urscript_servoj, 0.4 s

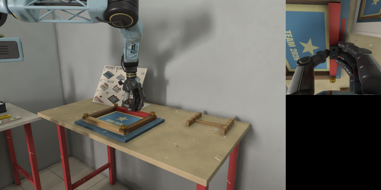R joints 36 89 62 101 84 -62 -132, 698 97 64, 2 0 -100, 94 33 2, 23, tips 0 -22 175, 30 22 178, 0 24 177, -30 20 177. Torso joints 785. Camera 168 -948 433, 48 84 -25, 86 -50 -2
servoj([0.6236, 1.5510, 1.0903, 1.7659, 1.4699, -1.0831, -2.3095])
rq_move(217)
set_thumb([0.000, -0.022, 0.175])
set_index([0.030, 0.022, 0.178])
set_middle([0.000, 0.024, 0.177])
set_ring([-0.030, 0.020, 0.177])
set_torso([0.785])

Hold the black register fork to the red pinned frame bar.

servoj([0.6203, 1.5569, 1.0845, 1.7593, 1.4655, -1.0777, -2.3102])
rq_move(242)
set_thumb([0.000, -0.011, 0.171])
set_index([0.030, 0.017, 0.176])
set_middle([0.000, 0.015, 0.175])
set_ring([-0.030, 0.017, 0.176])
